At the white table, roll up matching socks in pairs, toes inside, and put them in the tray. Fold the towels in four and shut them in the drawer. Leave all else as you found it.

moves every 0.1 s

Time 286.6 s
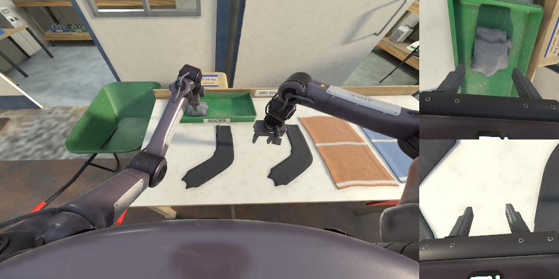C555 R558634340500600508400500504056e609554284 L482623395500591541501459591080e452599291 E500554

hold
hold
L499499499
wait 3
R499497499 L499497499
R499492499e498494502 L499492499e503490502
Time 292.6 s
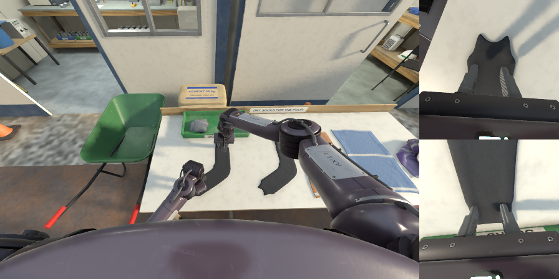C555 R519684366501599517400500502037e559579303 L483684303501600500449500586037e436625226 E500554

R500505498 L499506499
R501502499
hold
hold
R500499498
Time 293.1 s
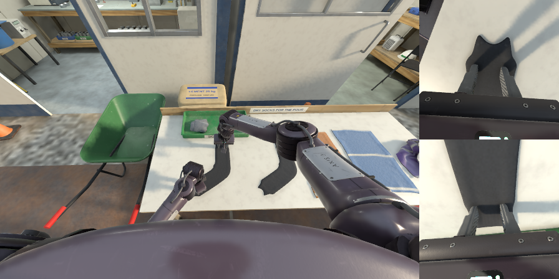C555 R519686366501598517400500502037e558580303 L483686303501600500449500586037e436625226 E500554

hold
L501500500
R501499498 L501500502
hold
hold
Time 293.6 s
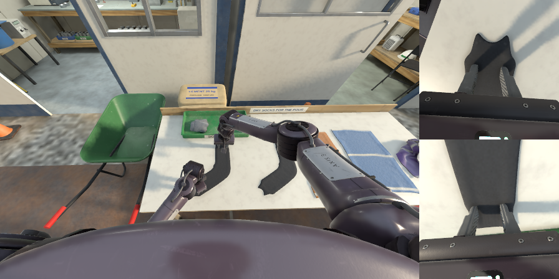C555 R519686366501598517400500502037e558580303 L483686304501600500449500586037e437625226 E500554

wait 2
R500500499 L501501499
L501502499
R500500498 L500503499
R501500499 L500503499
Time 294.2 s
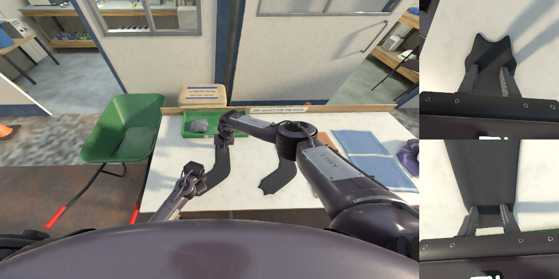C555 R519686366501598517400500502037e558580303 L484687304501600500449500586037e437625226 E500554

R501500499 L500502499
L500503499
hold
R500500499
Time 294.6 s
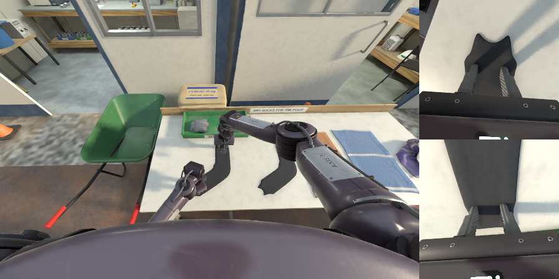C555 R519686367501598517400500502037e558580303 L484687304501600500449500586037e437625227 E500554

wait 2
R500499499500500500496 L500502499500500500496
hold
R500500499500500500496 L500502499500500500496
R500501499
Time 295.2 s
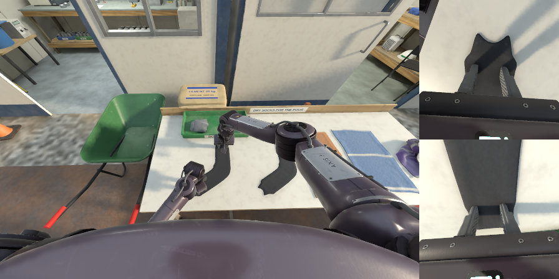C555 R519687367501598517400500502033e557581303 L484687304500600500449500586034e437625227 E500554

R500501499500500500496 L499502499500500500496
hold
R500500499500500500496 L500502498500500500496
R500501499
